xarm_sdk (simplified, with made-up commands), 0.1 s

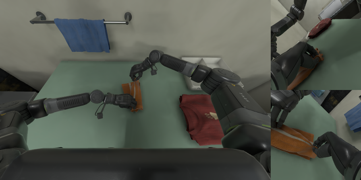R 509 -2 67, 0 7 -100, 4 100 7, 0, tips 18 44 122, 21 60 126, 4 57 125, -13 51 122, -28 53 109. L 307 25 27, 2 -43 -90, -2 90 -43, 2, tips 17 -44 121, 21 -61 125, 4 -60 123, -13 -58 122, -28 -59 110. Base. Head 0 54. Camera 82 1 575, 55 0 -84, 0 -100 0
right.set_servo_cartesian([508.9, -1.7, 67.1, 176.0, 0.0, 177.7])
right.set_gripper_position(0)
right.move_thumb(17.6, 44.0, 121.8)
right.move_index(21.4, 59.8, 126.1)
right.move_middle(4.0, 57.2, 125.1)
right.move_ring(-12.6, 51.1, 122.0)
right.move_little(-27.9, 53.0, 109.4)
left.set_servo_cartesian([307.0, 25.3, 27.2, -154.8, 0.4, -178.5])
left.set_gripper_position(17)
left.move_thumb(16.7, -43.8, 120.5)
left.move_index(20.5, -61.2, 124.5)
left.move_middle(4.3, -60.1, 123.5)
left.move_ring(-12.6, -58.0, 121.7)
left.move_little(-27.8, -59.4, 109.6)
base.move(0.0, 0.0, 0.0)
head.move(0.0, 54.5)

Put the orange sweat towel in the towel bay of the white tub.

right.set_servo_cartesian([509.3, -2.2, 67.0, 176.0, 0.0, 177.7])
right.move_thumb(18.7, 64.7, 111.5)
right.move_index(20.2, 41.9, 118.8)
right.move_middle(4.6, 48.7, 121.2)
right.move_little(-27.9, 52.9, 109.4)
left.set_servo_cartesian([307.1, 26.8, 40.1, -155.1, 0.1, -178.7])
left.set_gripper_position(1)
left.move_thumb(18.0, -60.5, 112.4)
left.move_index(20.5, -46.3, 119.5)
left.move_middle(4.3, -55.2, 122.4)
left.move_ring(-12.6, -57.0, 121.7)
left.move_little(-27.8, -59.3, 109.6)
base.move(0.0, -0.1, 0.0)
head.move(-0.1, 54.4)
